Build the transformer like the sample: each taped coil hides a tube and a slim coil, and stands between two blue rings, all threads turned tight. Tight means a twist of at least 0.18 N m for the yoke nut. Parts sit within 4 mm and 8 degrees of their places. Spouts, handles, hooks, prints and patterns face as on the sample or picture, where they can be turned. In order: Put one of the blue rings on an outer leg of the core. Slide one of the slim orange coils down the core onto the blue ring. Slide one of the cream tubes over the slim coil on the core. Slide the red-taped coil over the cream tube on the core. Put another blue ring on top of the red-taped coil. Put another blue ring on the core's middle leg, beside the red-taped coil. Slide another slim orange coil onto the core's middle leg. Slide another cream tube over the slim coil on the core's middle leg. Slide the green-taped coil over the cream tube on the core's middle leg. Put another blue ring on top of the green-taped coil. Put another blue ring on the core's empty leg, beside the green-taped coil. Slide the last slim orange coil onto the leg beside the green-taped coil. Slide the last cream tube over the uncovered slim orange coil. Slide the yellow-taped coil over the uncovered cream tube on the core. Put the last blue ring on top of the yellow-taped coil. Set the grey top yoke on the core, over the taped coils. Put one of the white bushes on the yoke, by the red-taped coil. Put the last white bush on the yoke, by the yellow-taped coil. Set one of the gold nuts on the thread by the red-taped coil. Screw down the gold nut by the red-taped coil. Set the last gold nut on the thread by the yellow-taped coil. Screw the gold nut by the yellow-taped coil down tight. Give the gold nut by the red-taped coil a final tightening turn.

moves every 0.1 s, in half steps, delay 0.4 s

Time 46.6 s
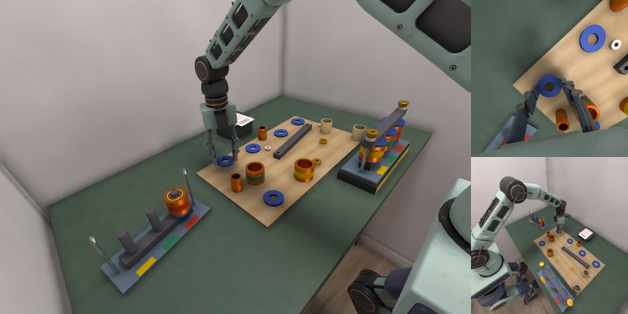C535 R479601400500600500596500527055e531486347

R464426440
R459438428498502498500
R454446423498504498500
R452454419
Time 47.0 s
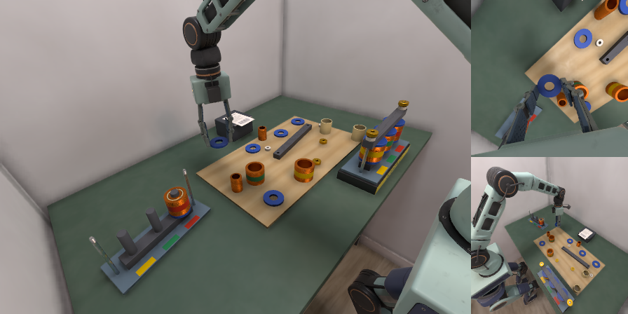C535 R476580395500600501596500527055e536477341

R452454417500502500500
R452458417500502500500
R449462416498504500500
R452490421
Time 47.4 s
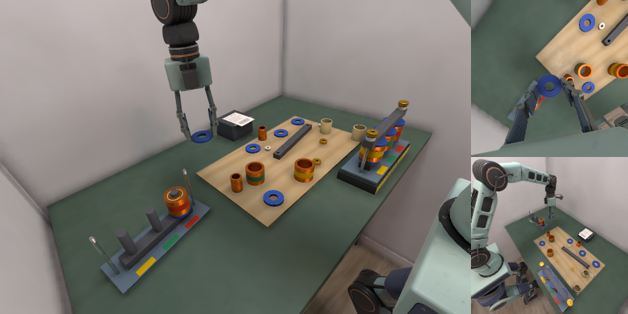C535 R467567379500600500597500525055e536471332

R459532430500502500500
R470570449
R485590476
R497592492
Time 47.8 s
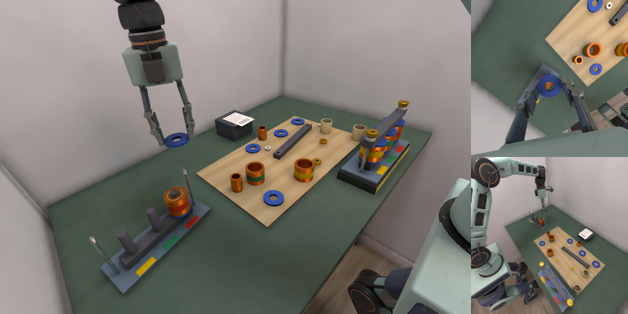C535 R456558360500600500597500523055e533469323

R500580500
R500558500
R502538502
R500518502
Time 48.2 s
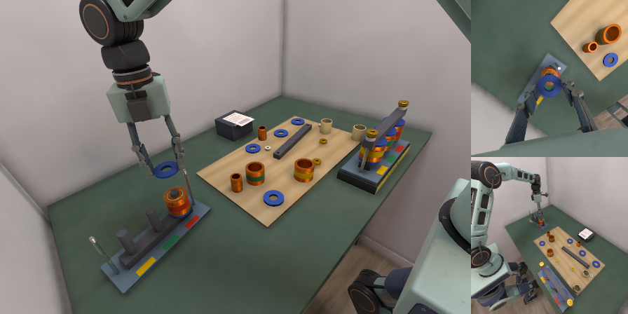C535 R451574351501600500598499522055e527473320

R500506500
hold
hold
hold
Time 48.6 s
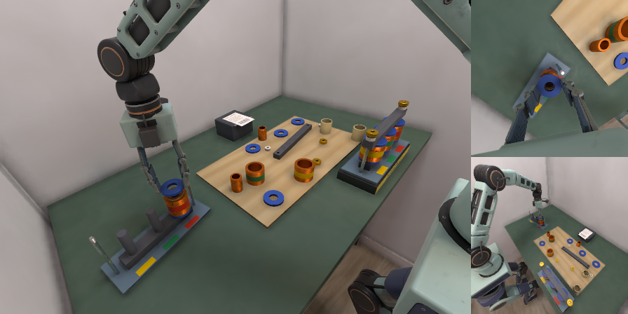C535 R451586351500600500598500522055e524477321

R500506500
R500510500
R500514500
R500514500
R500514500
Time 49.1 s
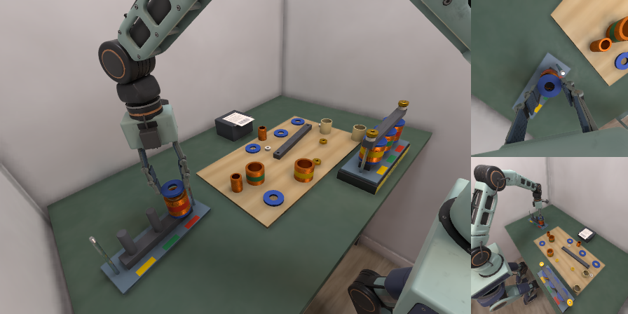C535 R451586351500600500598500522055e523477322

R500510500
R500506500
hold
hold
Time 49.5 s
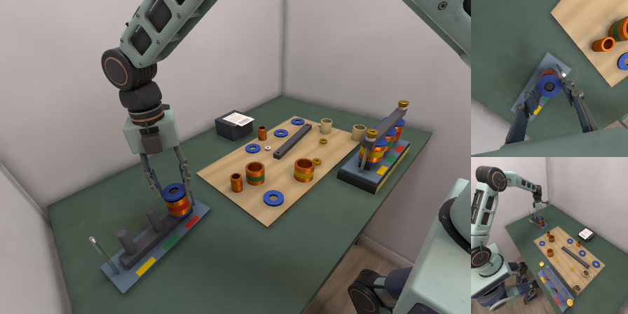C535 R451589351500600500598500522055e522478322

hold
hold
R502502500
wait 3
R500502500500500500513
hold
hold
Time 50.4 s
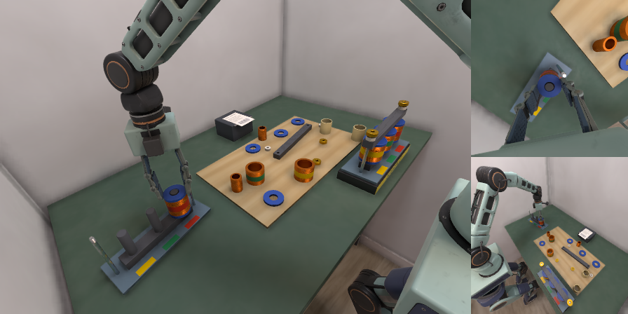C535 R451590351500600500598500522055e522479322

hold
R500494500
R500484500
R500464500
R500442500
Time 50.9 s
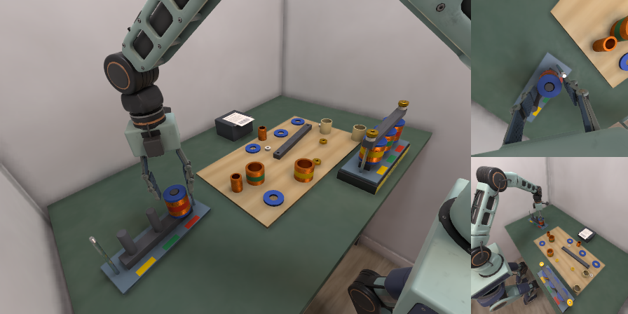C535 R451591351500600500598500522069e522479322

R503424506
R508408513
R524424535500498500504
R546464565500494500500
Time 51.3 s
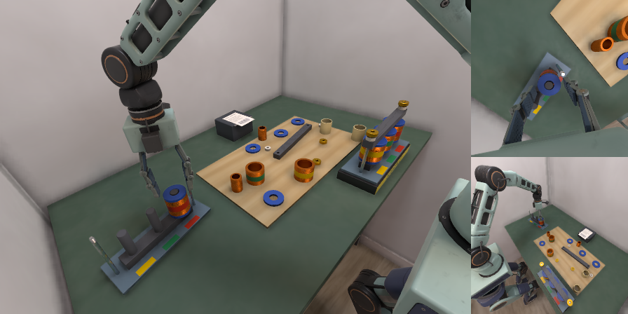C535 R451587351500600500598500522069e523477321

R559502583498492498500
R561520589498492498500
R561528587500492500500
R561530587500492500500
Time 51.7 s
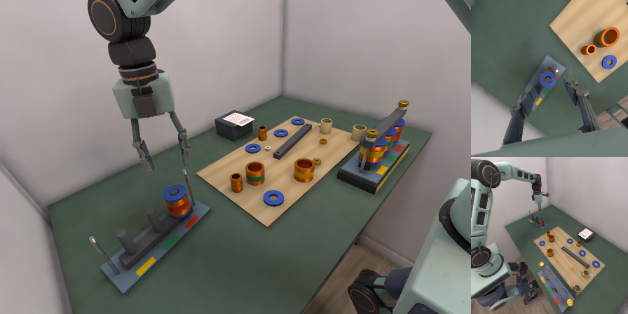C535 R453569355499600501597500523069e530471321

R561528589502492500500
R561528587502492500500
R561528587500492500500
R561528589500492500500
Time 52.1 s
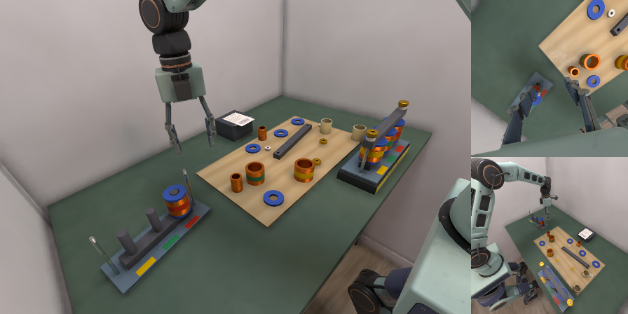C535 R467572373500600500596500529073e535470329

R561528587502492500500
R561526587502492500500
R561528587500492500500
R559530587500492500500
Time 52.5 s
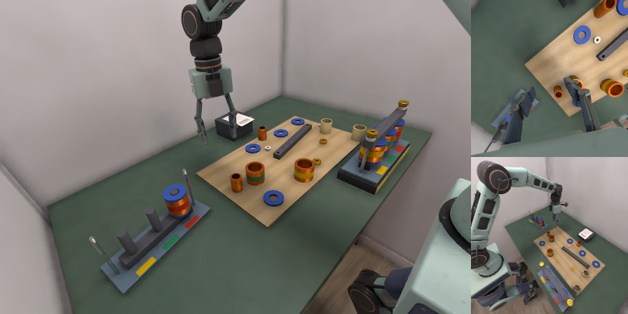C535 R480578393500600500594500535073e539473339

R554532576502494500500
R544536561502496500500
R527534539502496500500
R512530517
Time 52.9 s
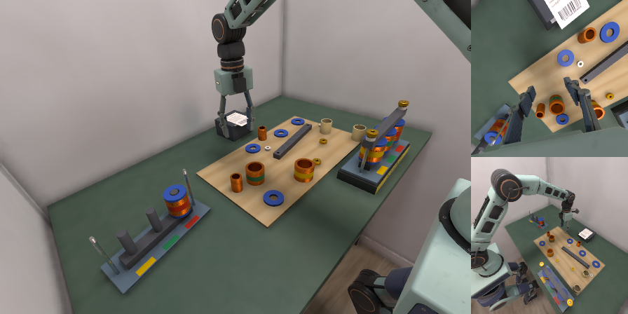C535 R494584412500600499591501541073e543479350

R500518502
R500508498
R500502500
hold
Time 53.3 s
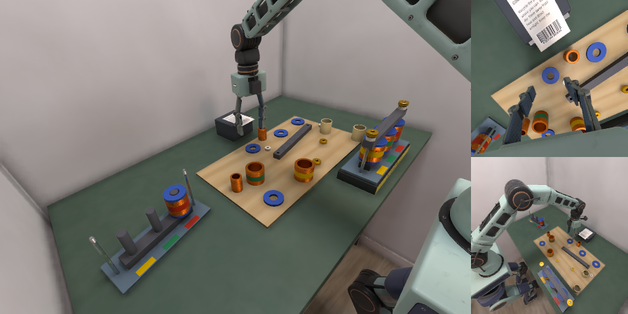C535 R504592426500600499590500544073e546486359

hold
hold
R500508500
R500520500
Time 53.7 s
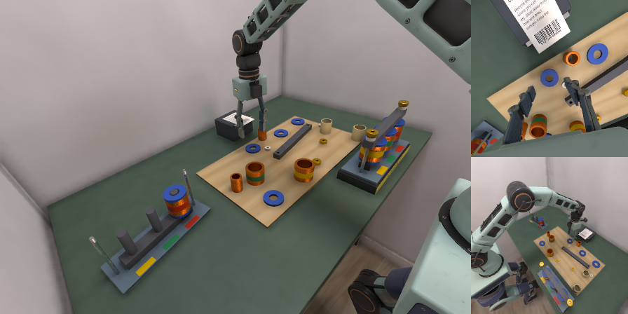C535 R504594426500600500590500545073e546487359

R500538500
R498550500
R500554500
R500550500
R500536500
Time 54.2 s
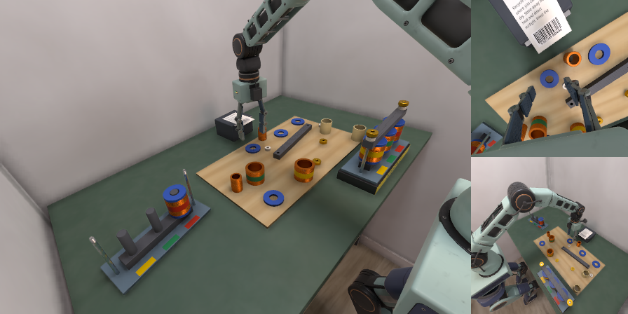C535 R504597426500600500590500545073e545488360

R500522500
hold
R500502500
hold
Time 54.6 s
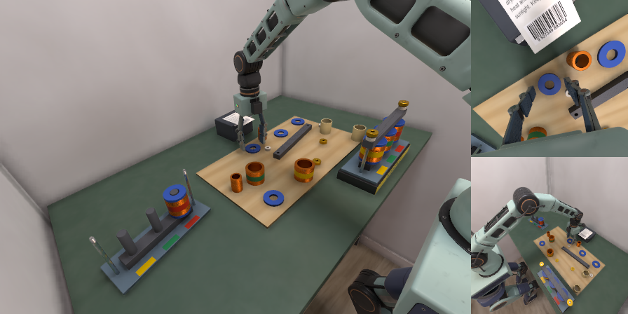C535 R504609426500600500590500545073e544493362

R500500500500500500478
hold
hold
hold
hold
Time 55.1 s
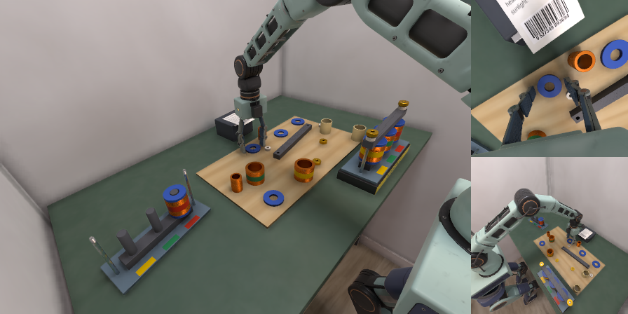C535 R504611426500600500590500545073e543495363

hold
R500494500
R500486500
R500468500
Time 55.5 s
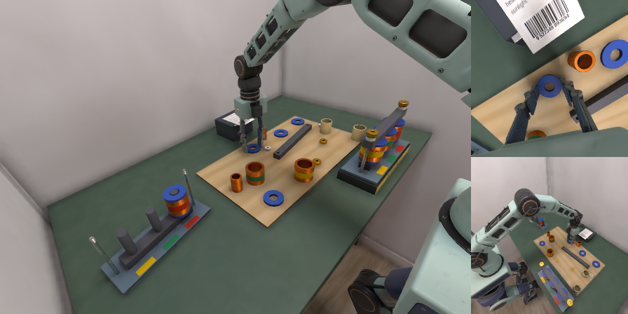C535 R504611426500600500590500545054e543495363

R498448498
R490428487500502500500
R480416472500504500500
R468420454498506498500
R456438437498510498500
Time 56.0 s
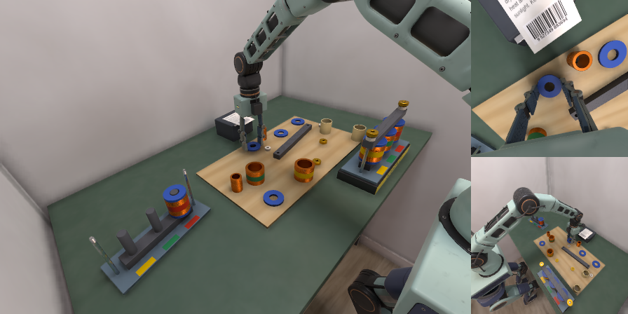C535 R504607427500600500590500545054e544493362

R444456422500510500500
R441470417500510500500
R439480415498512500500
R439484415498512500500
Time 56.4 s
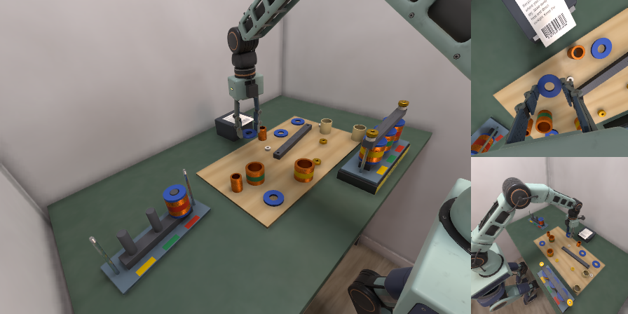C535 R500590421500600500591500542054e544483355

R439482415500512500500
R439480413500512500500
R439480413498510500500
R441482415498510500500
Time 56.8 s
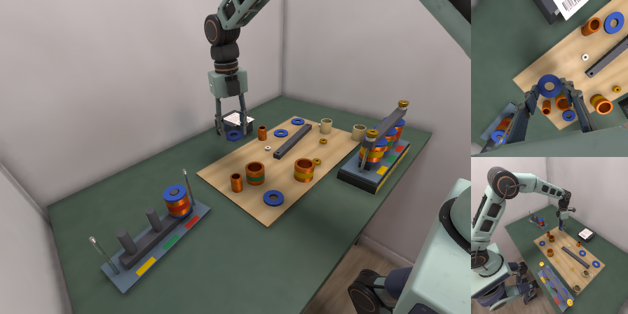C535 R487583403500600500594500534054e540476343

R439482417498512500500
R437480415500512500500e482500466
R439482415500512500500
R439482413498512500500
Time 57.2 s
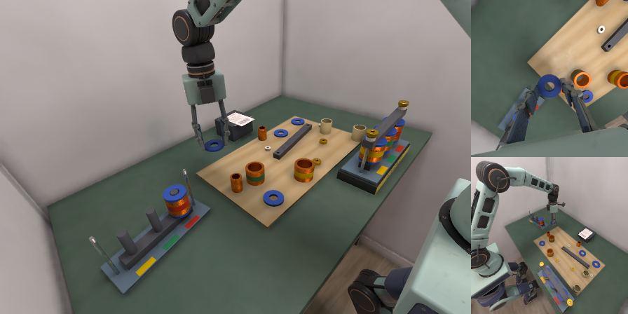C535 R473578383500600500597500526054e535472333

R439482413498510500500
R439486415500510500500
R441502417500512500500
R446528422500510502500
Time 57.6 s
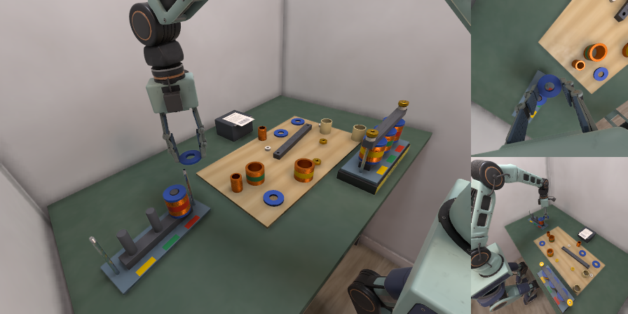C535 R460574365500600500599500516054e531472325

R458548441498508502500
R476558465
R490554487
R498538498
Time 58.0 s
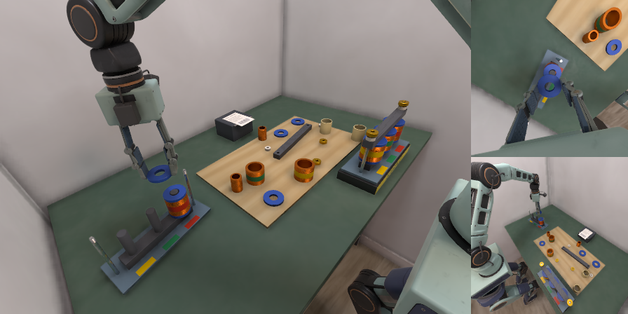C535 R446572345501600500600499508054e524475317

R500520500
hold
hold
hold
